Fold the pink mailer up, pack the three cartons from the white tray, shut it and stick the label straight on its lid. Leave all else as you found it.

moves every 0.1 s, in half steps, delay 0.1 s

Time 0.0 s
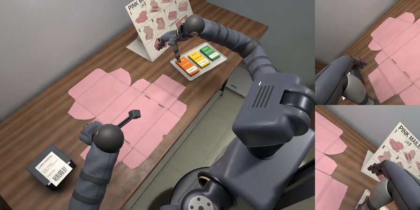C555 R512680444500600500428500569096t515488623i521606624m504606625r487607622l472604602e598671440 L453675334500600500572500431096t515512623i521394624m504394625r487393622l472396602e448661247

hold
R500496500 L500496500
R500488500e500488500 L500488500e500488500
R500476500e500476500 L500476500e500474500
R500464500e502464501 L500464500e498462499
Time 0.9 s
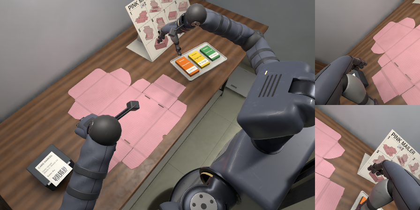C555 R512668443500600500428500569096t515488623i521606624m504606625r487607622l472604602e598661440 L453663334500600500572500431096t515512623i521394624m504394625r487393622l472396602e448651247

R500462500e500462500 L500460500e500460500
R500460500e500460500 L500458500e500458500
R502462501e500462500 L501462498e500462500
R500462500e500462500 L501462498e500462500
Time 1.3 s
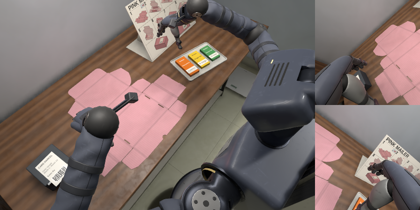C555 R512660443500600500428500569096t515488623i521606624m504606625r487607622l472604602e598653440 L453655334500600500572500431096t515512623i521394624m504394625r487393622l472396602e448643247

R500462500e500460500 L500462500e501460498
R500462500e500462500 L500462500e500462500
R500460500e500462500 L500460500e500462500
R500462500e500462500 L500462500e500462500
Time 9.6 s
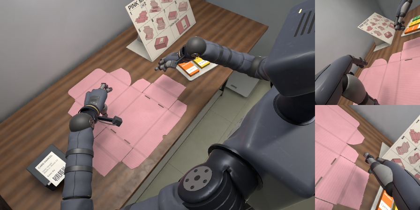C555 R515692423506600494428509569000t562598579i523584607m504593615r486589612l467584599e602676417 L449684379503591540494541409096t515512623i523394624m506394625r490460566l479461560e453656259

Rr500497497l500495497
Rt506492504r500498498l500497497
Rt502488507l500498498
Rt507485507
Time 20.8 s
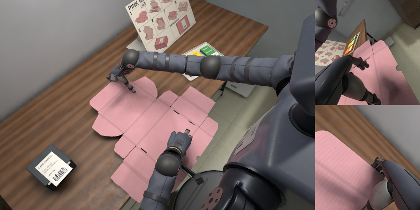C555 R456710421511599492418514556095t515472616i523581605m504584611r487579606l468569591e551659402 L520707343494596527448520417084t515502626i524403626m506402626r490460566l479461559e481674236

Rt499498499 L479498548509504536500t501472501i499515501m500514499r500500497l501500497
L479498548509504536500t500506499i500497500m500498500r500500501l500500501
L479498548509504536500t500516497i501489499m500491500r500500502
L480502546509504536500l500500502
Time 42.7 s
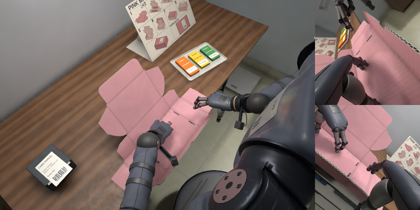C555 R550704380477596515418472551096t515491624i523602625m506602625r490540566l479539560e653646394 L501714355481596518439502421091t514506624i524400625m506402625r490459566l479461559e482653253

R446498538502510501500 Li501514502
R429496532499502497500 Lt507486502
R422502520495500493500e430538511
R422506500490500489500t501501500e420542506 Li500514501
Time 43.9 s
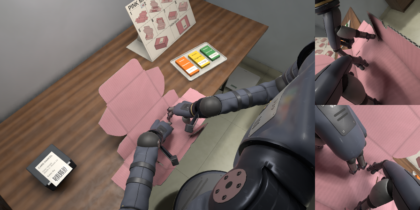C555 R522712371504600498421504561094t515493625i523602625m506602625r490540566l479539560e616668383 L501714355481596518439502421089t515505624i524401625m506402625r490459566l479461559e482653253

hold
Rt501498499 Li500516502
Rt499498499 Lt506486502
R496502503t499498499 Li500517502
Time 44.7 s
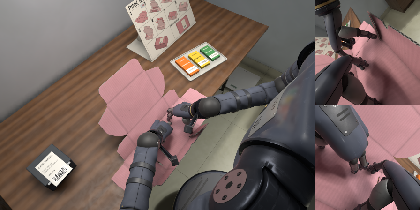C555 R522712371504600497421505561096t516491624i523602625m506602625r490540566l479539560e616668383 L501714355481596518439503421089t515505624i524401625m506402625r490459566l479461559e482653253

R515494538497500496500e515486534
R532486576495500493500e532470558
R543482594493500492500t499500499e542460565
R547484592493500492500t499500500e549456559 Li500518501
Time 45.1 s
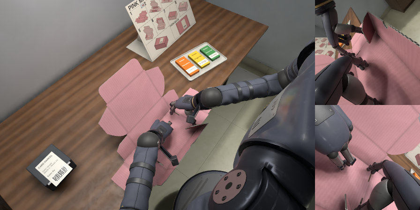C555 R527710380507600495421509561096t515491623i523602625m506602625r490540566l479539560e619665389 L501714355481596518439503421088t515505624i524402626m506402625r490459566l479461559e482653253

R554490591t500500501e558450555
R557496590e564444551
R544500592
R520504592
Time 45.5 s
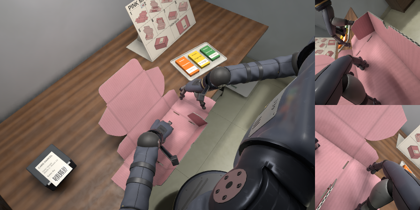C555 R538708399510599493422512561096t515490624i523602625m506602625r490540566l479539560e631654401 L501714356481596518439503421087t515505624i524403625m506402625r490459566l479461559e482653253

R480510579t500501500 Li500516502
R444514560 Li500515502
R429514519
R434510481
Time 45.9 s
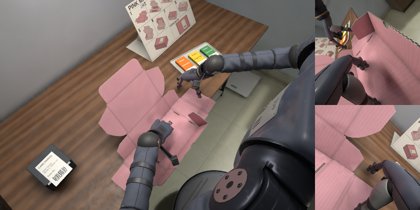C555 R535709413510599493422512561095t515492624i523602625m506602625r490540566l479539560e630651406 L501714356481596518439503421087t515504624i524403626m506402625r490459566l479461559e482653253

R456504452 Lt506488502
R482498440 Li500514502
R514496438
R536494440 Lt506489501
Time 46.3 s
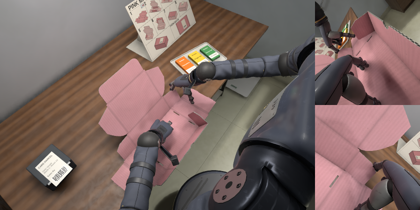C555 R526709404510599493422512561096t515492624i523603625m506602625r490540566l479539560e621657402 L501714356481596518439503421086t515504625i523403626m506402625r490459566l479461559e482653253

R538494434i501499501e532502484
R522492431
R499494428i502498501 Lt506490501i501513501
R478498431
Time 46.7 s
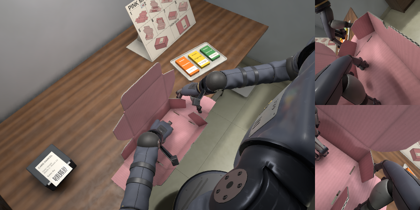C555 R533707390510599493422512561096t515492624i523603625m506602625r490540566l479539560e626658398 L501714356481596518439503421087t515504624i523403626m506402625r490459566l479461559e482653253

R460502441
R446508452
R440514460
R441516469
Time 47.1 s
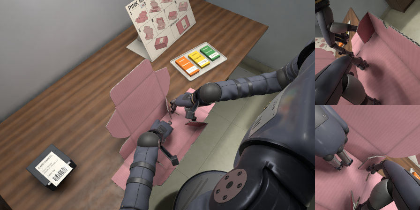C555 R524708378510599493422512561095t514492624i524601626m506602625r490540566l479539560e618665390 L501714356481596518439503421087t515504624i524403625m506402625r490459566l479461559e482653253

R463512484 Lt505490502
R486504498t502500500i500501499 Li500512502
R496502503i500502499
hold
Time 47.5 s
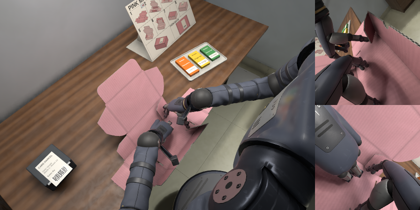C555 R518710374510599493422512561094t515492624i524599626m506602625r490540566l479539560e610667386 L501714356481596518439502421087t515504625i524403626m506402625r490459566l479461559e482653253

hold
R527500531504500506500t501503501i500503498m500496500e542484523 L494498490t505495502i501507502m500496500
R556498558508500511500t500504501i500501499e583470540 L494464488t505496502i501506503
R572490571511498514500e602454547 L498424490499496502500t502503500i501503502
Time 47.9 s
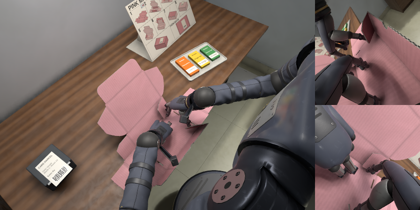C555 R522710379507600495421509561090t516493624i524597627m506600625r490540566l479539560e613666388 L500713354481597516439501421080t519499626i524408627m506400626r490459566l479461559e481653252

R572478566510492516500i500503498e600442551 L503402484501492498500t497508499i500492499
R565460554509480513500i500504498 L502416472504482495500t496508498i499491498
R549444541508470511500i500504498 L500444464506472492500i499492498
R533444529507466508500t500506501i500505499m500496501 L500470462508466488500t498503499
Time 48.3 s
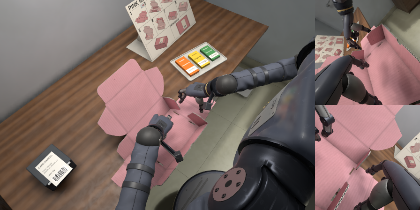C555 R536703392497600502415496553086t515496625i523595627m506599625r490540566l479539560e634654399 L501695350481597517447504415092t517507625i524401626m506398625r490459566l479461559e479649247

R521456517505464507500t500521502i500498500m500489500r500500497l500500498 L501486465508464488500i500498499
R502472501507464503500t500499499i500504498m501500500r500500499l500499500 L503492466508466488500
R486486487506464501500r500500501 L503494466508466488500
R476494477507464499500i501506498r500500502l500500501 L503494466508466488500
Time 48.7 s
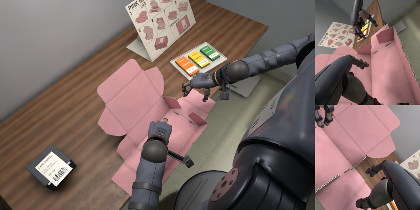C555 R538695394492599506405490528074t515504626i523593628m506594625r490540565l479539559e642640410 L501692342485597518471513405094t515509624i523402627m506398625r490459566l479461559e484648235

R472498475509462500500i501505498r500500501 L503494466508466488500
R471500473509462500500i501504498 L501494465508466488500
R471500473507464499500i500506498m499501500 L503496466508466488500
R471500473507464499500i500503498 L503496466508466488500
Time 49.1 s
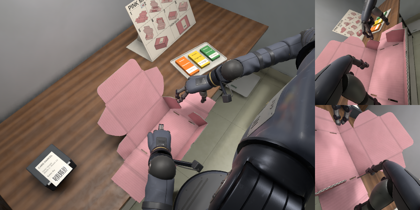C555 R533694390490599509401490504085t515496624i523595627m507597625r490540566l478539560e637640414 L502690336489597520494520402094t515509624i523402627m506398625r490459566l479461559e494648224

R471500473507464499500i500503498 L506494465508464488500
R471498473507464499500i500503498 L504496464509464491500
R471498473507464499500i501504498 L505500462507464495500
R473498474509464500500i501504498 L504504460506464496500
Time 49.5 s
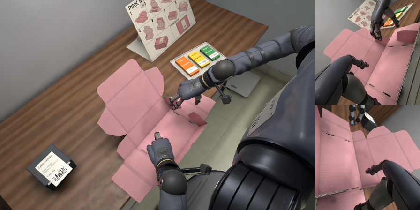C555 R527694384488599512403492477085t515496624i523594628m506598625r490540566l478539560e628640417 L503689329492597524521525406094t515509624i523402627m506398625r490459566l479461559e508648214

R473500474509464500500i501504498 L505508458507464499500
R473500474507464499500i500504498 L506510456508464502500
R471498473507464499500i500504498 L506514456506464505500
R473498474507464499500i500504498 L502518459505464504500
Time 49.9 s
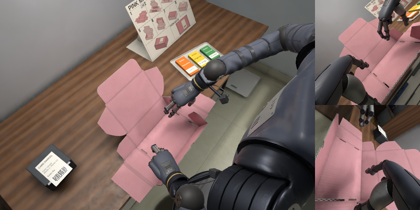C555 R520694378485598515413494451085t515496624i524594628m506598625r490540566l478539560e619640420 L504690320486595527545530416094t515509624i523402627m506398625r490459566l479461559e530647206

R473502474507462499500i500504498e447488514 L498526463505462504500
R473512474507462499500i500504498e444490511 L492544476503462504500
R474528476507466499500i501504498e447500503 L486556489501466503500
R479556483504476500500i501504498e464514492 L487540498500478500500
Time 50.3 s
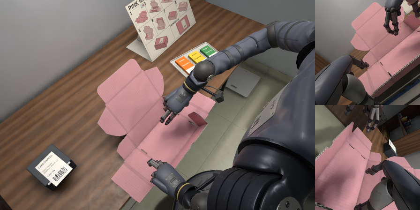C555 R514694372482597516430498429085t515496624i523594628m506598625r490540566l478539560e607638422 L503696312477594525565534433094t515509624i523402627m506398625r490459566l479461559e560645210

R488580492502488501500i501504498e480522481
R498586495502496501500i500504498
R501576498i500505498
R501556498i500505498
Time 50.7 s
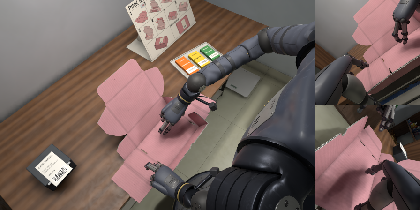C555 R512711370480597517438501421085t515496624i523593628m506598625r490540566l478539560e602642419 L501701312474594522572534439094t515509624i523402627m506398625r490459566l479461559e567647216

R500536500i500505498 L502500501
R504534502502500496500i501506497
Ri503507496
R502532505i504508495
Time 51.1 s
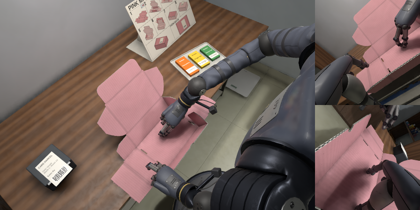C555 R511714369477596514439497421086t514495624i521594627m506598625r490540566l478539560e602644418 L502701312474594523571534439094t515509624i523402627m506398625r490459566l479461559e568647216

Ri504508496
Rt501501501i505508497
Ri505508499
Rt502502501i505506500 L496500505
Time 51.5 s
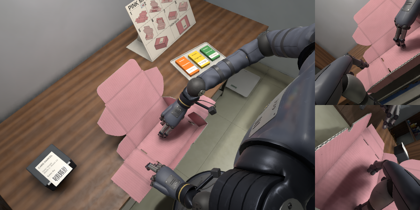C555 R511714369478596516438499421088t514495624i522597623m506598625r490540566l478539560e601644417 L502701311474594523572534439094t515509624i523402627m506398625r490459566l479461559e568647216

Ri505504501 L493500505
Ri505505501
hold
hold
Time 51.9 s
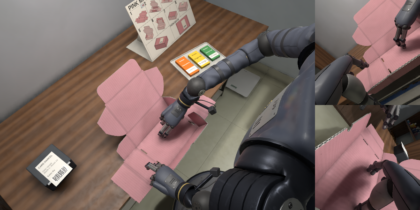C555 R511714369478596515438498421088t515495624i523599624m506598625r490540566l478539560e601644417 L501701312474594523572534439094t515509624i523402627m506398625r490459566l479461559e567647216

Ri505504500
L480506513498496499500
L452514535495492496500
L435516551496490494500
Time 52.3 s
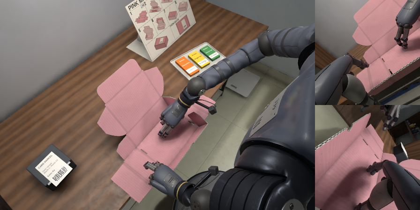C555 R511714369477596515438498421088t515496624i523599625m506598625r490540566l478539560e601644418 L499702313474594521573534440094t515509624i523402627m506398625r490459566l479461559e566649218

Ri505503500 L436510558
Ri505502500 L449508564495498496500e435556555
L465510572493500492500e434552563
Ri504499500 L487514578489500486500e430546566
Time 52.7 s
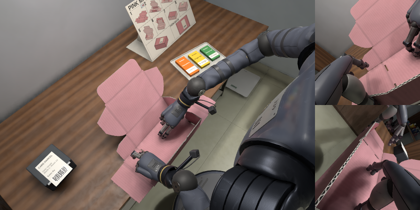C555 R511714369478596515438498421090t515495624i525602625m506598625r490540566l478539560e601644418 L489704324476595518576530442094t514510624i523402627m506398625r490459566l479461559e554661229

Rt502502501i503498500 L509520578485500480500e429538568
Rt501503501i503497500 L530524568483500476500t502498501e433530565
L544526557480500473500e439522562
Ri502496501 L538522536479500474500e443514550
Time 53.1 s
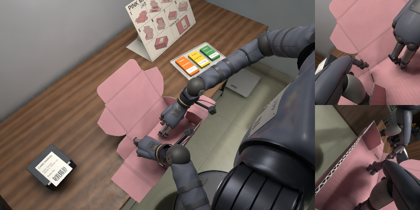C555 R511714369478596515438498421091t515494625i525602624m506598625r490540566l478539560e601644418 L492708340491599507579511440093t513508624i523402627m506398625r490459566l479461559e539670243

Ri502495501 L522512510481500475500t503500500e453508533
Rt502504500 L489498481484500479500t503501500e460502509
Ri502494502 L452484457485500480500e453494491
Ri501493502 L426480437489500486500
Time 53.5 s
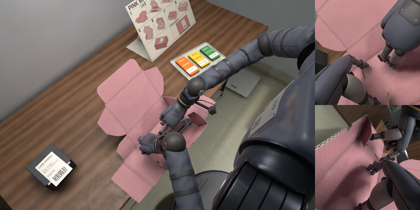C555 R511714369478596515438498421091t515494624i525602624m506598625r490540566l478539560e601645417 L495710339508599494579490439092t516507625i523402627m506398625r490459566l479461559e529672250

Rt502505501i501492502 L420486426493500492500t500501500
Ri501491502 L419494419497500496500t499501500
Ri501491502 L419498419
Rt503506501i501490502 L415504446
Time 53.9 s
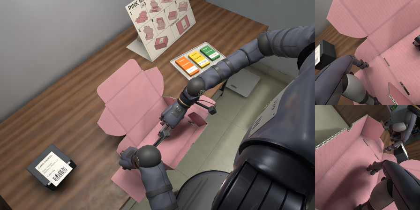C555 R511714369478596515439498421091t514494624i524601625m506598625r490540566l478539560e601644418 L479707323514599490578483440093t516508624i523402627m506398625r490459566l479461559e519668240

Rt503507501 L411514495
R505530509t503507502i501489502 L425520539
Rt504508502 L454520567
Ri501488502 L495514571
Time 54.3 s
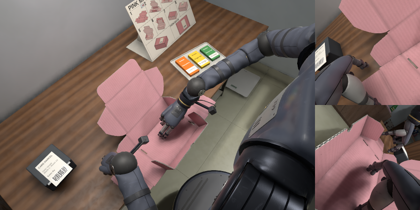C555 R511714369477596514439497421091t514493624i524601625m506598625r490540566l478539560e601644418 L464709321514598490578483440094t515509624i523402627m506398625r490459566l479461559e510665239

Rt504509502 L536504559
Ri501487502 L558496532
Rt504510502i501486502 L566490496i501495499
L570490478i501495498
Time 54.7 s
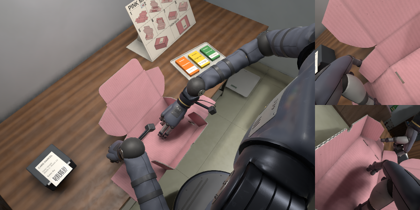C555 R511714369478596514439498421091t514493624i524601625m506598625r490540566l478539560e601644418 L470709332513599490578483440094t515509624i523401626m506398625r490459566l479461559e512668249

Rt504511502 L572488479i501495498
Ri501485503 L572488502
Rt504512502 L567490526
Ri501484503 L558496546e522514537
